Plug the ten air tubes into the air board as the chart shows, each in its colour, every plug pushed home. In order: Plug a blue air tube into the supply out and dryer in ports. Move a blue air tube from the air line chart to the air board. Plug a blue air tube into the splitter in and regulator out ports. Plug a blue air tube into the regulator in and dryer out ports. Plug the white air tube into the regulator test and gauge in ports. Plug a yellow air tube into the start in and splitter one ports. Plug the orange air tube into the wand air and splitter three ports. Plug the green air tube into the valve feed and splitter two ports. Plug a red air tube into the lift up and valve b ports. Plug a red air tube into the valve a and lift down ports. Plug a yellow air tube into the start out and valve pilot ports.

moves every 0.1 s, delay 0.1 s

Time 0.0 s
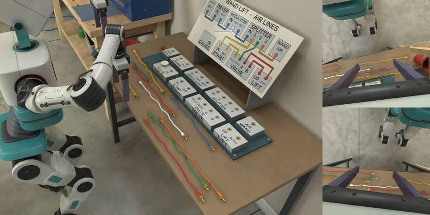C541 R459694497500600500461500592128e446638425 L431672585500600500461500592128e365617619

hold
R500497500 L500497500
R500490500e500491500 L500490500e500491500
R500483500e500482500 L500483500e500482500
R500481500e500479500 L500481500e500479501
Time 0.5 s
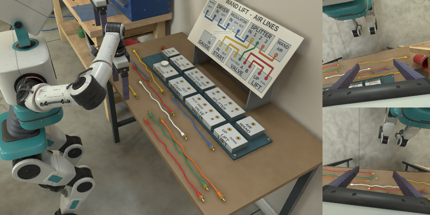C541 R459691498500600500461500592128e446637425 L431669585500600500461500592128e365616619

R500484500e500483500 L500485500e500482501
R500491500e500490500 L500491500e500490500
hold
hold
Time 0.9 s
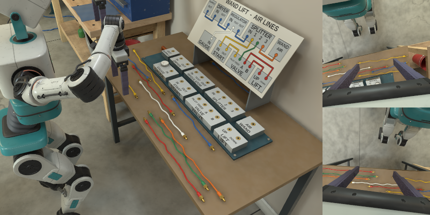C541 R459686497500600500461500592128e446630425 L431663585500600500461500592128e365609619

hold
hold
L500500500
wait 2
B500500498
B500500488
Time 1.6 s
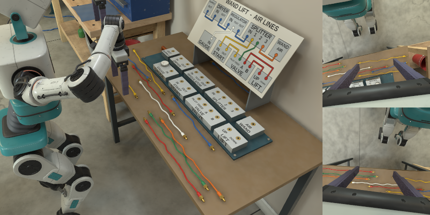C541 R459686497500600500461500592128e446630425 L431663585500600500461500592128e365609619

B500500471
L501500499 B500500454
R500500498 B500500443
R500500498 B500500437
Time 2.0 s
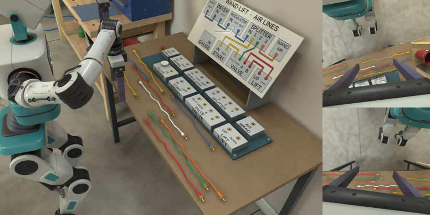C541 R457686486500600500471500596128e438630417 L438663576500600500470500596128e373609617

L500500499 B500500436
B500500441
B500500452
R500500501 L500500501 B500500467
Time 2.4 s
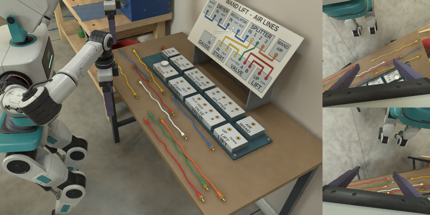C541 R451686466500600500489500599128e419630402 L449663558500600500489500599128e393609610

B500500485
R501500502 L499500502 B505500497
B517500501
B531500501
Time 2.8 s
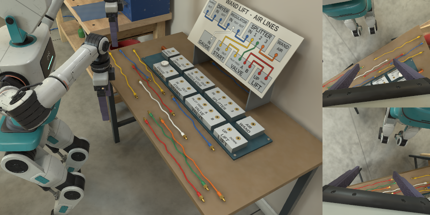C541 R451685463500600500493500600128e415630398 L453663555501600500493500600128e402609608

B544500500
B553500500
B558500500
R500500500 B560500500
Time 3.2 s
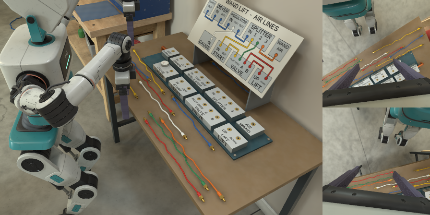C541 R471686464500600500493500600128e431630399 L472663556501600500493500600128e417609609

B558500500
B553500500
B545500500
B534500500
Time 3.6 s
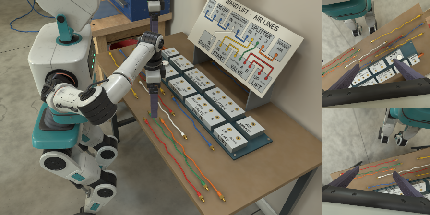C541 R495686466500600500493500600128e456630401 L497663558500600500493500600128e443609611

B521500500
hold
hold
hold
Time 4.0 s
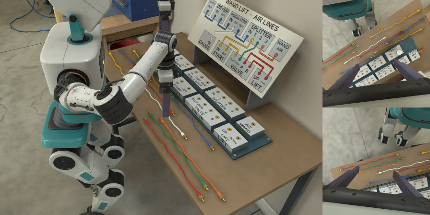C541 R503686466500600500493500600128e466630402 L504663558500600500493500600128e453609612

hold
hold
hold
hold
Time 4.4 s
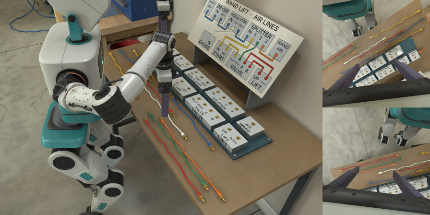C541 R503686466500600500493500600128e466630402 L504663558500600500493500600128e453609612

R498496499499503499460 L495492500503505501472
R496492499499505497460 L490483500506510503500
R495490498498507496460 L486478500507513504500
R495489497498508496500 L487480502508515504500
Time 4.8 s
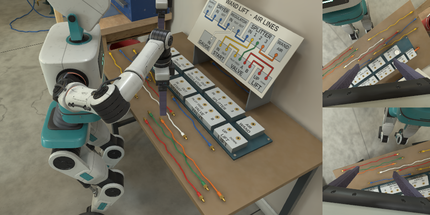C541 R501683466504600498500502600118e465628402 L500657558497600507505493600118e453607608

R495489497498508496460 L496495505509516504500
R495489495498508496460 L506511507509516505500e511501487
R496491493498508496460 L512520507509516505500
R496493492498508496460 L514523507509515505500
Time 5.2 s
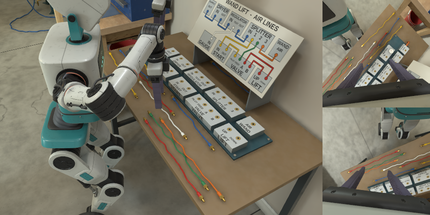C541 R499678464509599494511505599074e463626401 L501658561495598520527482595100e455606604

R499498490497508496467 L515524507509515504500
R502502488497508496500 L515523507509516504500
R504506489498508496500 L515523507509516504500
R505508490498508496500 L515523507509516504500
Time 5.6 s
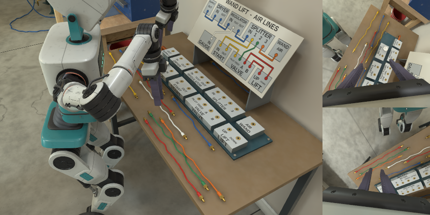C541 R499679459515598489525507596030e460626399 L508670564495593536553472580100e465611598

R506509491498508496500 L515523507508516504500e512508489
R506510492498508496500e498499499 L516523507508515504500e511507489
R506510492498508496500 L516523506509516504500e518519494
R507509493498508495500 L513522505508515503500e528540505
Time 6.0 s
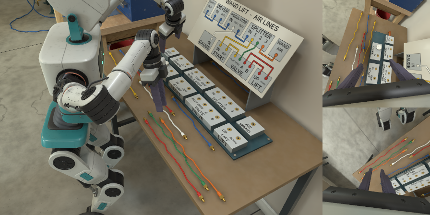C541 R502683455519597483538508592030e459626398 L515680567499587549572466560100e471617594

R507510494498508496500 L508514503505509501500e521535508
R506509494497507496500
R503505495498505497500
hold
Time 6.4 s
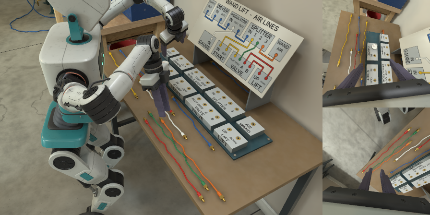C541 R504686453522595478547509588030e459626399 L517683567503585553577465553100e476626596

hold
hold
R503504500500502500504 L501504499500495497460e499496496
R506507500499504499500 L503507498500490494460e497491493
R509510500499506498500 L503510497500486492460e496487489
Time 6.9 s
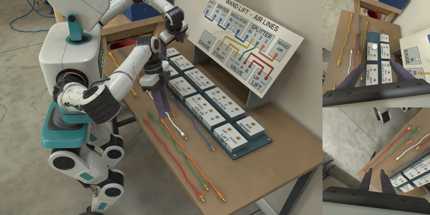C541 R505687453522595478549509587030e460627399 L517684567503585553575463555100e476625595

R512510500499507498500 L502511496500485490500e494485487
R513511501498507498500 L501511495500485490460e495487487
R515511502498507498500 L500511495500485490475e499494489
R516510502499507498500 L499511495501484490500
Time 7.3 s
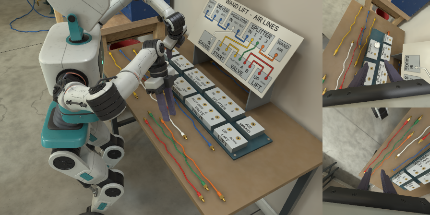C541 R510691453522594473558510581034e464626402 L518688565502584554555454569060e474619590

R518510502499507498500 L496512493501484490500
R518511503498507498500 L496512492500485490500
R519510505498507498500 L495512492500485490500
R519510505499507498500 L495512492500485490500
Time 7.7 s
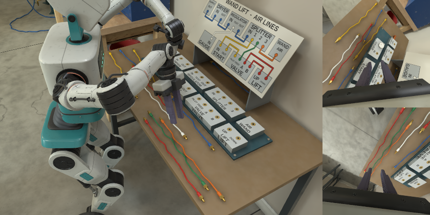C541 R518697454521592467567510573034e472626410 L517694562502583555526446580035e475620586

R519511505499507497500 L496512491500485490500
R518511505499506497500 L496511491500484490500
R518510506499506498500 L496511491500484490500
R518510506498507498500 L496512490501484490500
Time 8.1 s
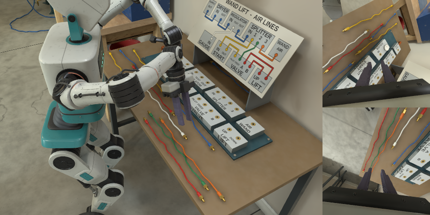C541 R527701456520591464575510565034e478628417 L515699559502583556498444583035e476621582

R518510506498507498500e512501520 L497512490501485490500e501500486
R517511506499507497500 L498512491500485490500
R516510506499507497500 L497511490500484490500
R516511506498507498500 L497512490500484490500e505508491
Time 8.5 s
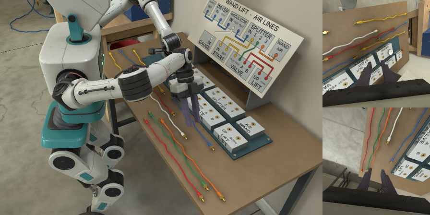C541 R534706458519589459582509556034e483629425 L513705554501582557470446579035e477622576

R517511507498507498500 L498512489500485490500e505508491
R516510507499506498500 L499512490500485490500
R515510506499507497500 L500512490501485490500
R514511505499507497500 L501512490501485490500
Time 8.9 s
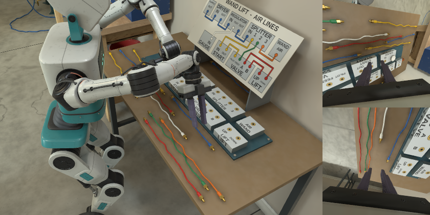C541 R541710461516588455587508548034e487632432 L512709550501582557447452570035e479624572

R513511505499507498500 L502511491500484490500
R512510504498507498500 L502511493500484490500
R511511504498506497500 L503512494500485490500
R510511502499506497500 L505512495500485489500
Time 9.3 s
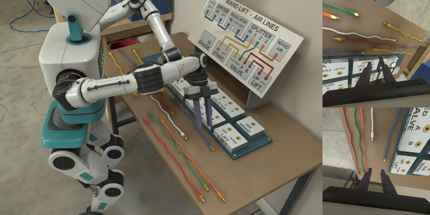C541 R547715463513586451593507536034e492638441 L513715546499582558423462552035e480628566

R509511501499507498500 L506512495500485489500e504510494
R508511500498507498500 L506512496501485490500e506514497
R507512500498507498500 L506511498501485490465e506513497
R507511499499507498500 L506511498500485490500e505512497
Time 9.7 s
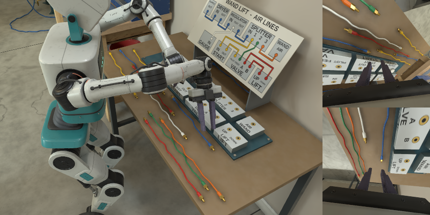C541 R550720463511585448596505528034e494641446 L515720544499582558410474534035e482632564

R506512498499507498500 L507512498500485490500e506515500
R506512498498507498500 L507512498500485490500e505514499
R506512499498507498500 L506512499500485490500
R504510499499506498500 L505511499501486491500
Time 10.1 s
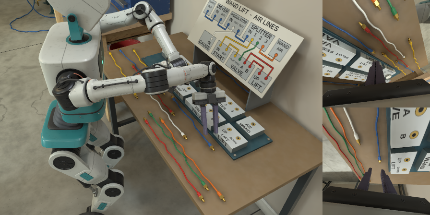C541 R553725462507583445599503516034e496647451 L518725543497582557401489512000e484638563

R503508500499505498500 L504509499501489492500e503510498
R502506500 L501505499500494495500
hold
hold
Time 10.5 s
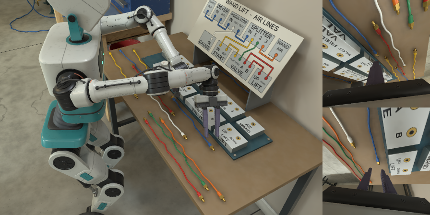C541 R555729462505582443600501509034e497651455 L520729543497582557400500495000e485641562

L500500500
L501502501
L502509503
L503516504e505515503
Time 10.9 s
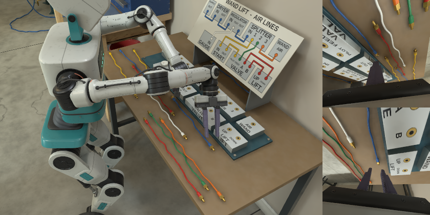C541 R555729462505582443600501509034e497651455 L520729543497582557400500495000e485641562

L503522503e506522505
L503523503500501500500
L501517502
L500510500
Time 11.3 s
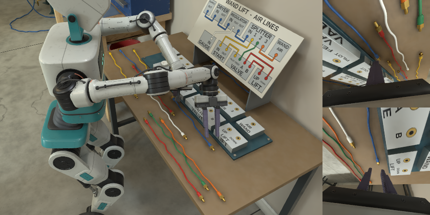C541 R555729462505582443600501509034e497651455 L521738545497582557400500496000e487650563

L498506498
L495503497
L489501495
L484501493
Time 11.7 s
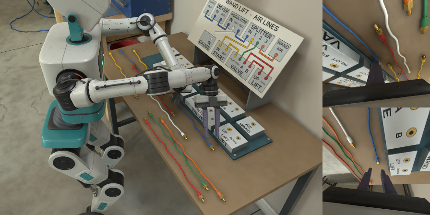C541 R555729462505582443600501509034e497651455 L520740544498582557400500496000e487650563

R500500500 L481502492
L482501493500500501535
L491495496
L501488499
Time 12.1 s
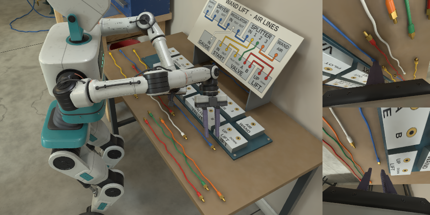C541 R555729462505582443600501509034e497651455 L512740541498582557400500496000e487648562

L508478501
L511473502
L507481502
hold
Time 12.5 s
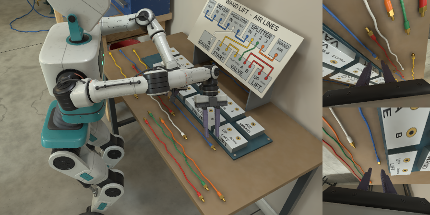C541 R555729462505582443600501509034e497651455 L515732541497582557400500496035e486645563

L500500500
hold
hold
hold
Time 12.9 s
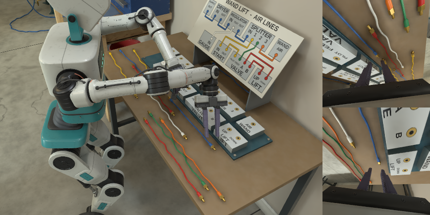C541 R555729462505582443600501509034e497651454 L516730541497582557400499496035e486644563

R500509500 L500509500500499500500
R501519500 L500517500
R501526500 L501522500500499500500
R501526500 L501523500
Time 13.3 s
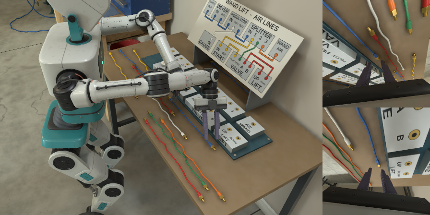C541 R555735462505582443600501509034e497655456 L516736541496582557400499495035e487648562

R500522500500499499500 L499520500
R500515500 L500514499
R500509500 L500508499
R500505500 L500505500
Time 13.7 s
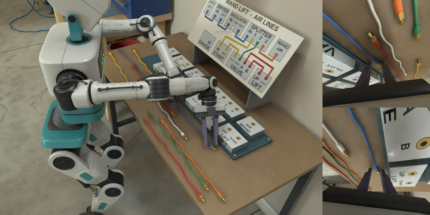C541 R555742462506582443600500510034e497658456 L516743541496582557400499495035e487652561

R500503500
L500500500500499500500
hold
R501500500500500500466 L500500500500500500465
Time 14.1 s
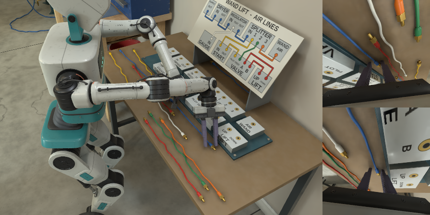C541 R555743462506582443599500510034e497659456 L516743541496582557400499494035e487653561

hold
R500500501
hold
hold
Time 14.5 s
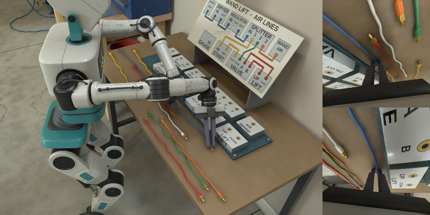C541 R555743463506582443599500510012e497660457 L516743541496582557400500494012e487653561

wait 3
R498491498502500500500 L497492501498500499500
R495481498506500499500 L495482502495500497500e500482522
R493470502511501497500 L495471506490499495500e497470538
R493465509515501496500 L497466511486498493500e492464551
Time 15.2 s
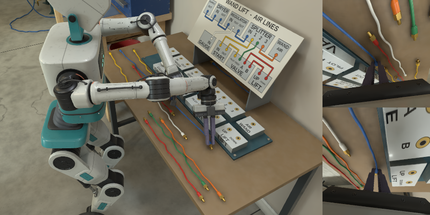C541 R554740462507584447599499511012e497655452 L515740541499584554400502494012e487649565

R494466518517501496500 L501467519485497493500
R496471526517501497500 L505472525485497493500
R498478528515502498500 L507479525486498494500
R500485525512502498500 L508486521489498495500
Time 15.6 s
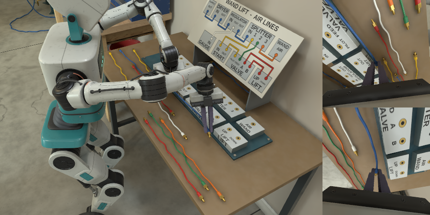C541 R552726470512594468599490509012e494644439 L516726548507594534401511490012e483635589

R500492515507501498500 L505493512494498497500
hold
hold
R500500500 L501500500
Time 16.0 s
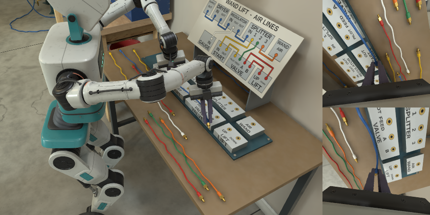C541 R552722477514597478599487506012e493642437 L518722554511597524402515486012e478633602

B499500501
B499500510
B500500526
R500500501 L499500501 B501500543
